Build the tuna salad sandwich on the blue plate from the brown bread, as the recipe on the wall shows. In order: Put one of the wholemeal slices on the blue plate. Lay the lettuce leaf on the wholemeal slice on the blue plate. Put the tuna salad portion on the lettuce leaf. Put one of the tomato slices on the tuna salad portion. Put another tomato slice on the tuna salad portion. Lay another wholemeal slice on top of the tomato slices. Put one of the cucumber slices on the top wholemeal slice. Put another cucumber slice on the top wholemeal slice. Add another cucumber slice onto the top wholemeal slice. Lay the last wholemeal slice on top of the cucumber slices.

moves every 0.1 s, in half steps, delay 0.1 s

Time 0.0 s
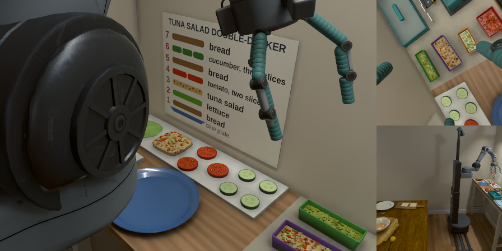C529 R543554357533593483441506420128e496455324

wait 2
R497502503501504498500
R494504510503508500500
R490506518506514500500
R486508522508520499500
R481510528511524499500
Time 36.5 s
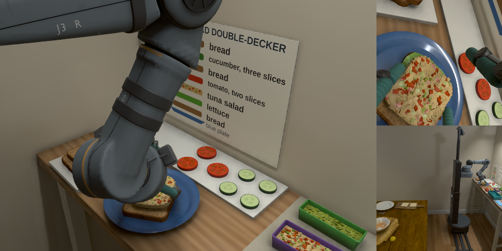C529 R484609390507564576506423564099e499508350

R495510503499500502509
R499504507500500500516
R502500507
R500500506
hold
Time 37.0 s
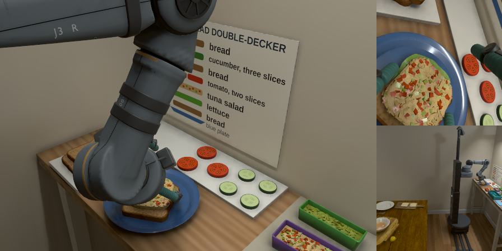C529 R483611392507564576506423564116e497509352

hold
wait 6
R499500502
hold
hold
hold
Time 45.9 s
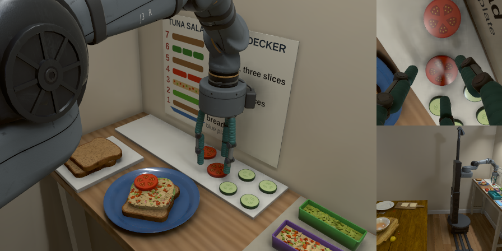C529 R521613412499600499549501587064e500507368

hold
hold
R499514502501502498500
R500526503501502498495
R500526503
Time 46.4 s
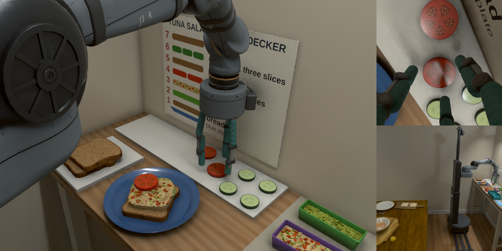C529 R521615412500600500550500587064e500508368

R500516503
R499508502
hold
R500500500
R500500500500500500490
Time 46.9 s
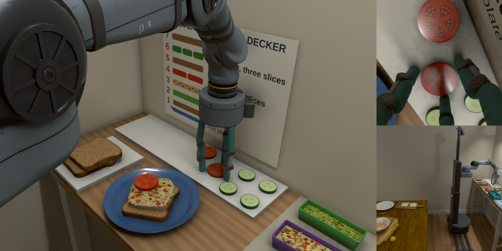C529 R521619412500600500550500587059e500512368

hold
hold
hold
hold
hold
R500486500
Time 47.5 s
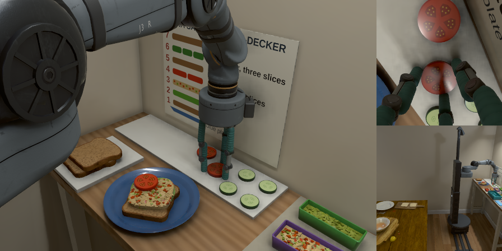C529 R521619412500600500550500587050e500512368

R498468499
R491450492500498500500
R479444482500494500500
R459460462498490499500
R441484443497486500500
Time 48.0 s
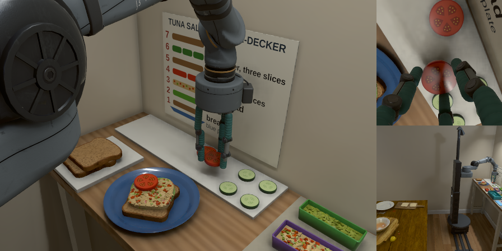C529 R518608410501600501547499588050e498500367

R429498435499484502500
R429502433499486502500
R429504433497486500500
R430506434497484500500
R435506438497484500500
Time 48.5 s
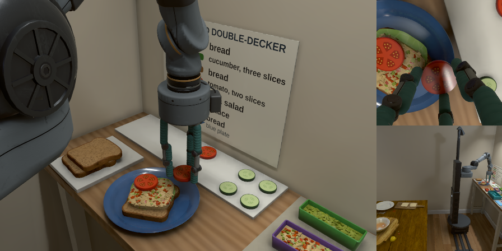C529 R499608392501600501534499594050e489483364

R442504444497488500500
R456502459499492502500
R473502474499494502500
R488502487
R497500495496498502500
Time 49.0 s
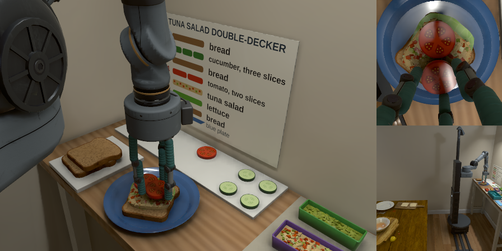C529 R487608381501600501526499597050e482478364

R500500500
hold
R500502500
R500510500
R500518500503502500504
